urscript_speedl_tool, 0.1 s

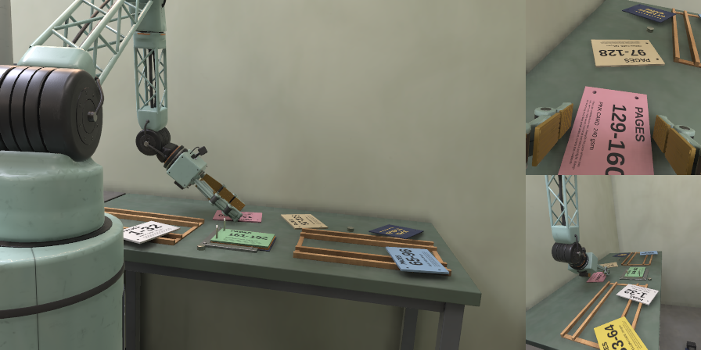R -66 343 1320, 79 61 -2, -3 0 -100, 111. Base. Camera 369, 1 17 99, 100 -5 0

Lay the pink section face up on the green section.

speedl(in_tool([0.000, 0.000, 0.000, 0.00, 0.00, 0.00]), a=5)
rq_move(119)
set_base([0.000, 0.000, 0.00])
